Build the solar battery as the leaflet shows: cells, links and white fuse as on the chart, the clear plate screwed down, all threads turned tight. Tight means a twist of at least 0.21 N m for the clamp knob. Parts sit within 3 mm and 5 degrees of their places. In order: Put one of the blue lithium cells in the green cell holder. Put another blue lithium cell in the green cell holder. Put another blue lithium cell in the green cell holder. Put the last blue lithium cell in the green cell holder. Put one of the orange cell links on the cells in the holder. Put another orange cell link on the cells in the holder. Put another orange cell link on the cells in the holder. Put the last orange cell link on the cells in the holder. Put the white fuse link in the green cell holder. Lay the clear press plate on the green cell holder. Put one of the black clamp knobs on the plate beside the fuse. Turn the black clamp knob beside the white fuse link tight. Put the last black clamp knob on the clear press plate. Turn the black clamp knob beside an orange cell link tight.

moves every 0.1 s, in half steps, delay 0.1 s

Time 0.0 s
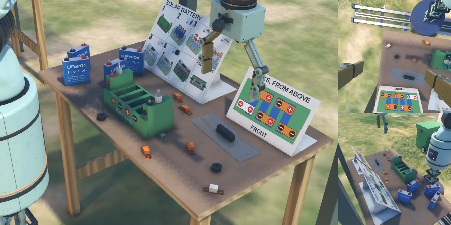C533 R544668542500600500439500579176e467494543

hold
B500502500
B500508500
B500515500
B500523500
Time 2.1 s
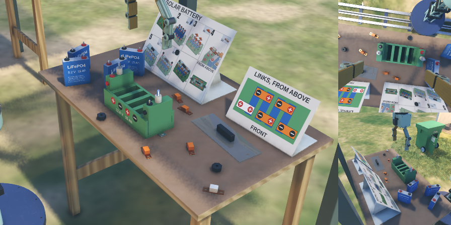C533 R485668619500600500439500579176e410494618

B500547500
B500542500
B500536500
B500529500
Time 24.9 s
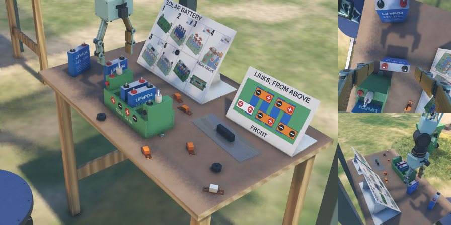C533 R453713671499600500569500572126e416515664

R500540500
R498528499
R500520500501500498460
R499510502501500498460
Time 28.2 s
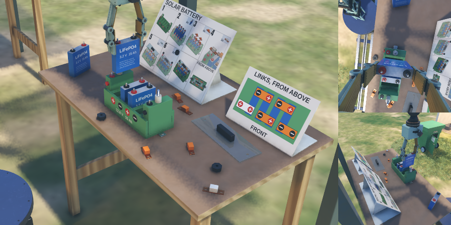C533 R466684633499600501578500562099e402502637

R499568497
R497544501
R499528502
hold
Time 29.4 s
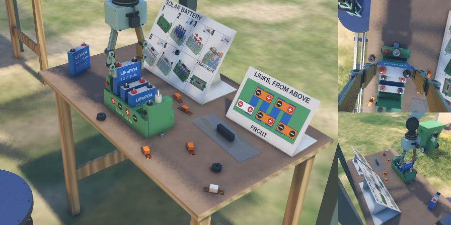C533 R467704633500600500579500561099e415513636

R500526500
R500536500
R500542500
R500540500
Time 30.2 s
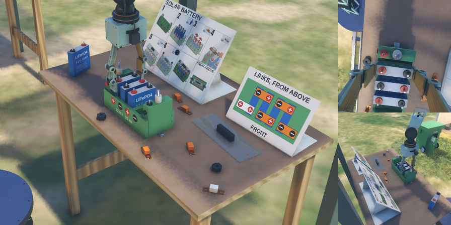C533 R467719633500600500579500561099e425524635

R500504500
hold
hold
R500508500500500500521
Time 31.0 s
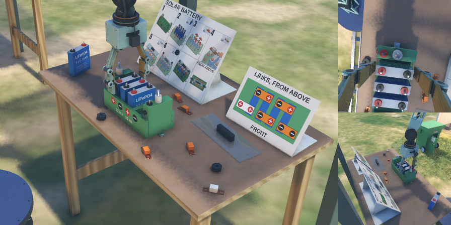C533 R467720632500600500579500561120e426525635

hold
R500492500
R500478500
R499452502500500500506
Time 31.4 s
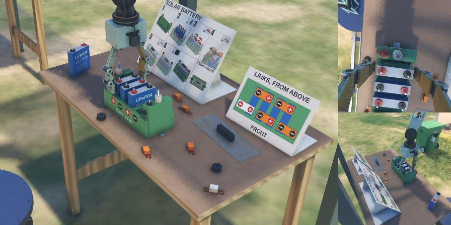C533 R467719632500600500579500561120e426524635

R499424502
R494412506500496500500
R487418514499492502500
R475440529499490502500
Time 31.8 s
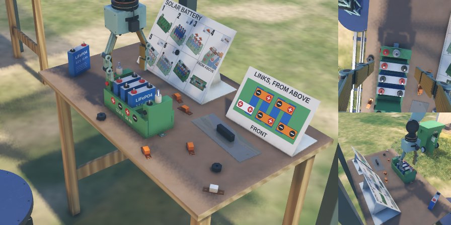C533 R466705633501600500579499562126e416513636

R458468549499490502500
R443494567501490503500
R434510579501490503500
R429516583501488503500
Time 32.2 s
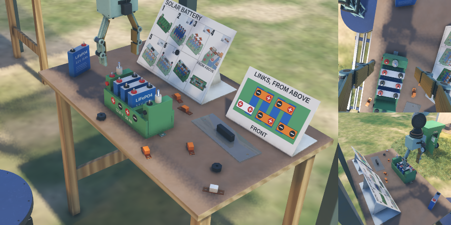C533 R458696643501600500574499567126e407505644

R426518584501488503500
R427518582501488503500
R427516582501488503500
R428518585503490503500
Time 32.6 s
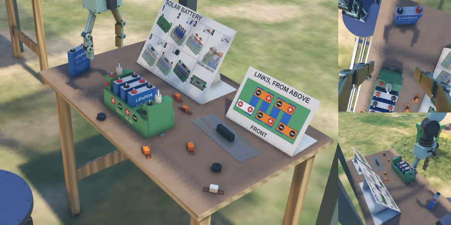C533 R443700662501600499568500574126e404504657

R428518585503490503500
R427518582503490503500
R426518584503488503500
R432518578503490503500
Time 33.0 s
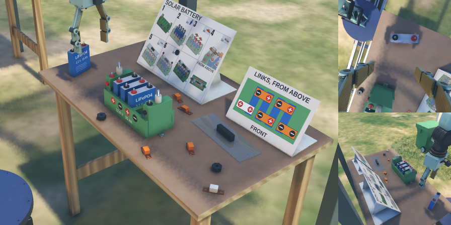C533 R428704680501600499562500579126e401504674

R440516570503492503500
R454512552501494503500
R472506532
R486504516
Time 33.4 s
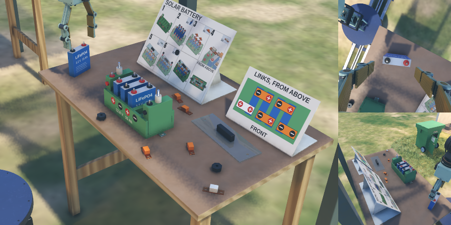C533 R415707696501600499555500583126e397506688

hold
R497502501
hold
hold
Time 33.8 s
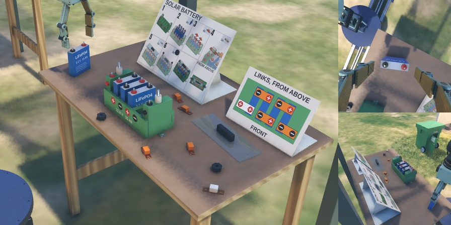C533 R413707698500600499555500583126e397506690

R500510500502498501500
R498520499
R499534502500498500500
R499544502
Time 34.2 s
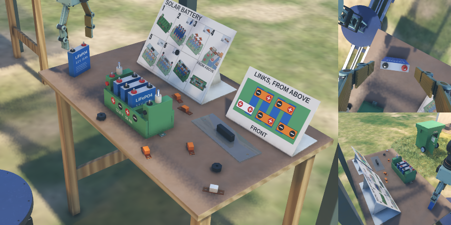C533 R413709698500600500555500584126e399508691

R500546500
R500540500
R500528500
R500520500501500498460
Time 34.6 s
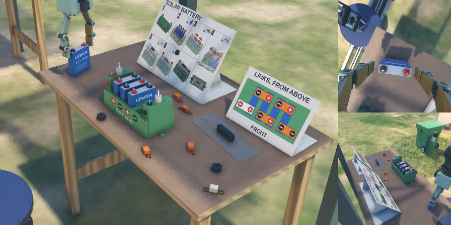C533 R413719698500600500554500584126e407517695

R498510499501500498460
R500504500500500500460
R500502500500500500460
R500502500500500500460
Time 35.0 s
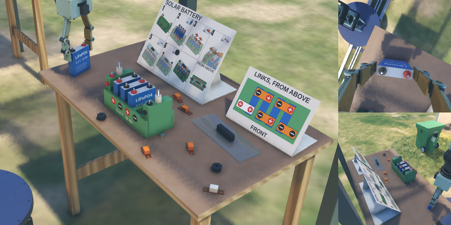C533 R413722698500600500554500584106e409519696

R500502500500500500490
R500502500500500500490
R500502500500500500490
hold
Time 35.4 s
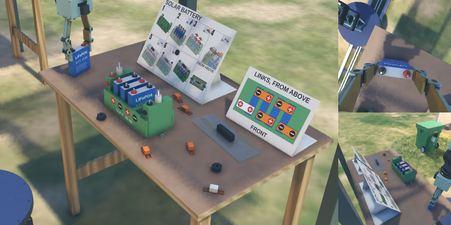C533 R413722698500600500554500584099e409519696

hold
hold
R501486498
R501468496
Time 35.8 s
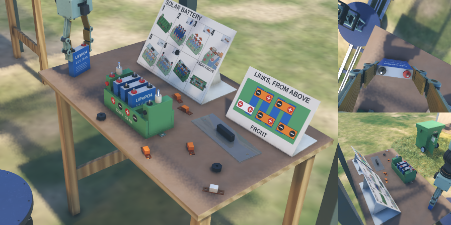C533 R413722698500600500554500584099e409519696

R508440490500504500500
R518418479500506500500
R536416457500506500500
R551426439500508500500
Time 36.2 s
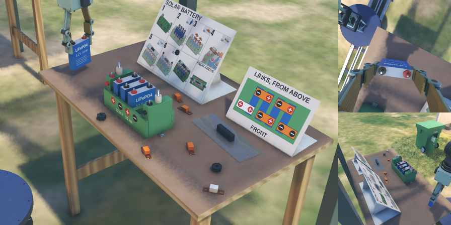C533 R415710696500600500556500583099e401509689

R562440431500508500500
R564444425499508497500
R565446423497508497500
R564446421497508497500
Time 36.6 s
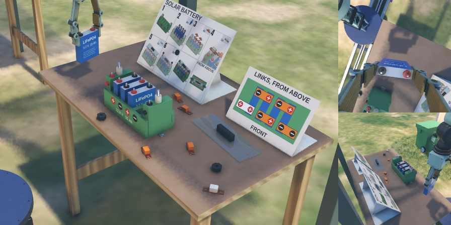C533 R427696681499600502561499580099e394499670

R566446421497508497500
R565446423496508499500
R565446423494508498500
R568450422495508496500
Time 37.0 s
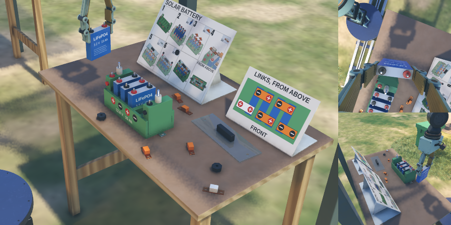C533 R440685664499600502565499576099e390494656

R568460420497508497500
R569470416497508497500
R572484415496508499500
R573496413497506497500
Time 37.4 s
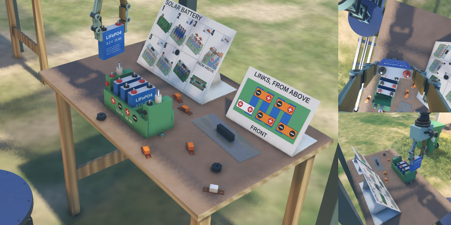C533 R454676647499600502570499572099e389493645

R575506414497506497500
R573508413497508497500
R573508413495508496500
R575510414495508496500
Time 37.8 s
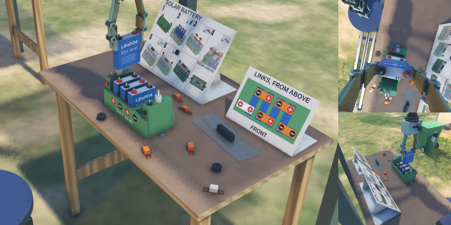C533 R469676628498600502573500568099e398499634

R571518419495508496500
R562530426497508497500
R547550444498508495500
R529568466498506495500
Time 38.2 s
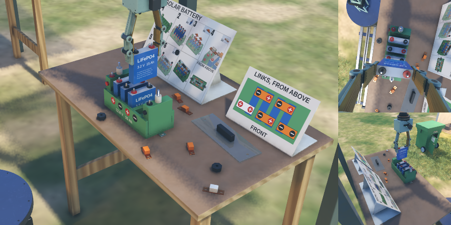C533 R484680610498600501577501564099e408508624

R514580484
R504578495
R500558500
R500534500
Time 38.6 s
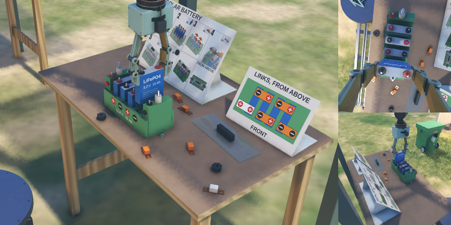C533 R488697605499600501579500562099e418518619

R500514500
hold
hold
hold
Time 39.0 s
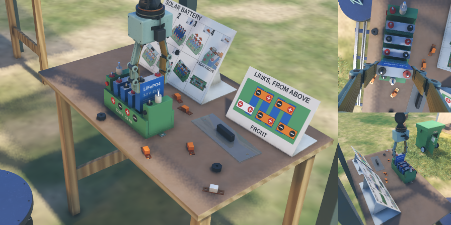C533 R488702605500600500579500562099e421521619

R500502500
R502508501500502500500
R502512501
R500514500
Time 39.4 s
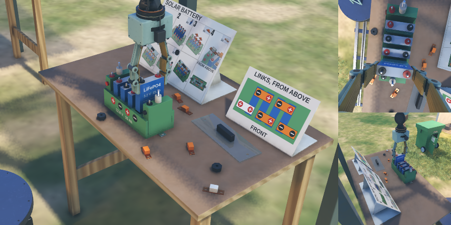C533 R488703605500600500579500561099e421522619

R498520499
R500530500
R500538500
R500540500
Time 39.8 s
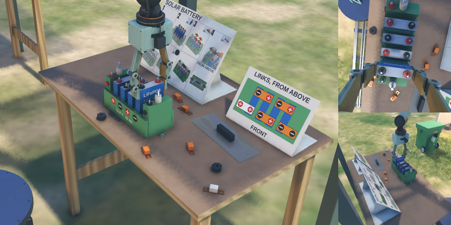C533 R488709605500600500579500561099e424525618

R500538500
R500534500
R500524500
R502516501
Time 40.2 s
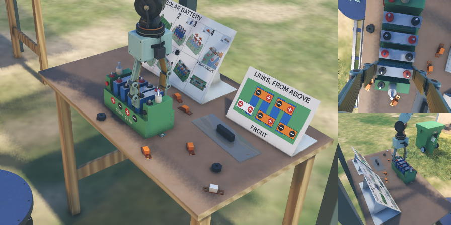C533 R488718605500600500579500561099e429531617

hold
R500502500
hold
hold
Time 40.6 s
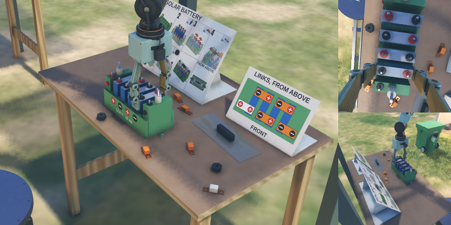C533 R488718605499600500579501561099e430532617

R503502499496502499500
hold
hold
hold
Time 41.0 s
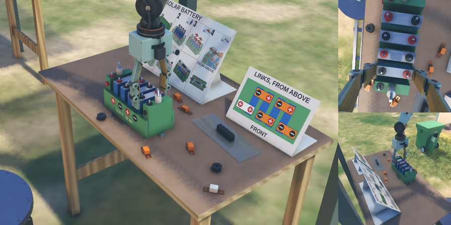C533 R488718606499600499579501561099e430532618

R501502498500502500500
R501498498
R501490498
R502480501
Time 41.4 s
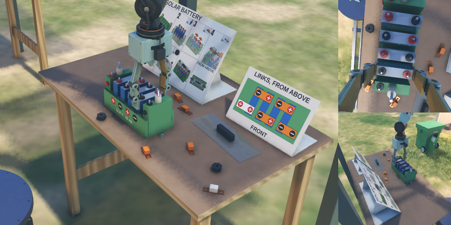C533 R488718605499600500579500561099e430532617

R502468501
R501462498
R501458498
R503456499
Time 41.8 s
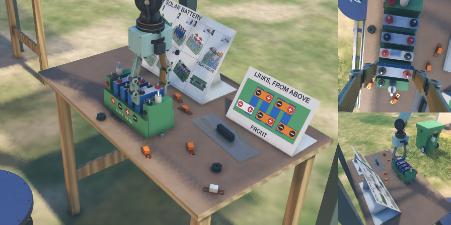C533 R488712605500600500579500561099e427528618

R502458501
R500460500
R498466499
R500474500
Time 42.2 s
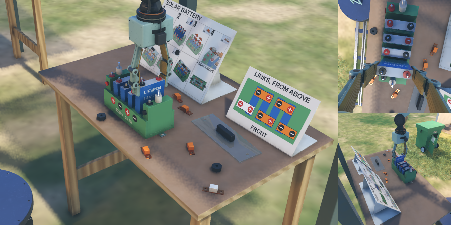C533 R488704605500600499579501561099e423523619

R502488501
hold
hold
R497502501
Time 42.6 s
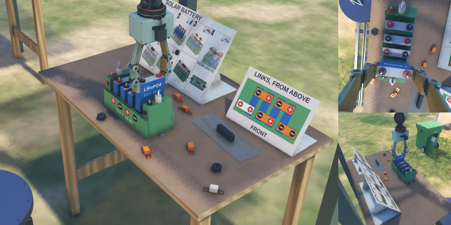C533 R488702605499600500580501561099e421521619

R497506501500498500500
R499510502
R500514500
R500522500
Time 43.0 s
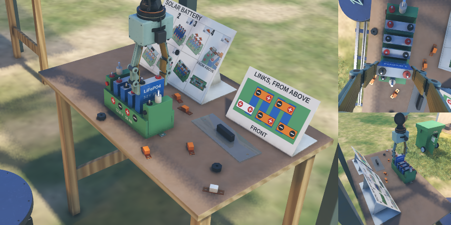C533 R488704605499600499579501561099e422522619

R499530502
R499536502
R498540499
R500540500
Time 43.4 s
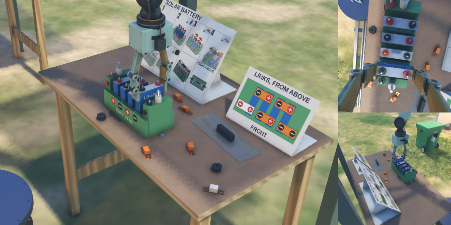C533 R488711605499600499579502561099e426526619

R499540502
R500526500
R501516498
hold
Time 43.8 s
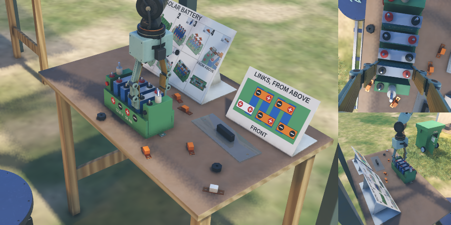C533 R488718605499600500579501561099e430532618

hold
hold
hold
R500510500501500498521
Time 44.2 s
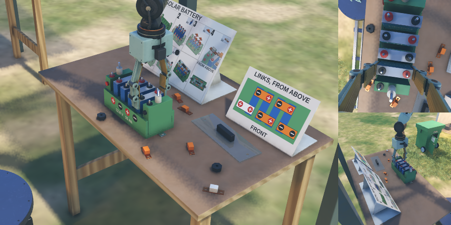C533 R488718605499600500579501561099e430532618

hold
hold
hold
R500500500
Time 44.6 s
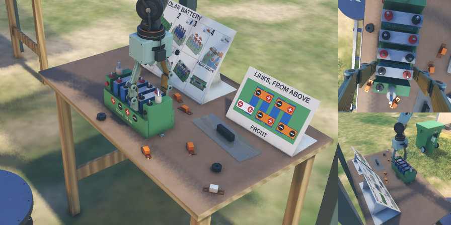C533 R488720605499600500579501561120e431533618

hold
R500492500
R500478500
R500456500
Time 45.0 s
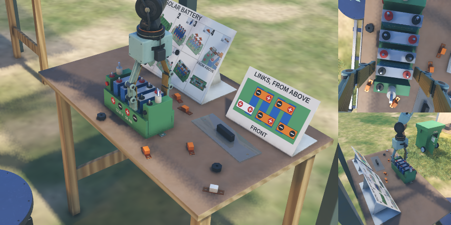C533 R488718605499600500579501561120e430532618

R500430500
R506414496499504502460
R513412488499512502460
R528430474499516502460
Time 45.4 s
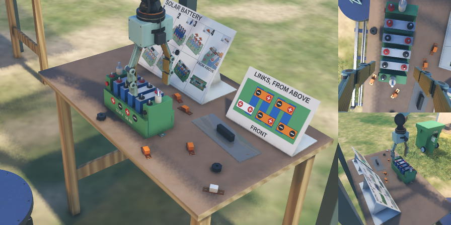C533 R489702605500600499580500559120e423523619

R544454458501516503500
R562480443502518501460
R573502430500520500460
R572524432498520499464
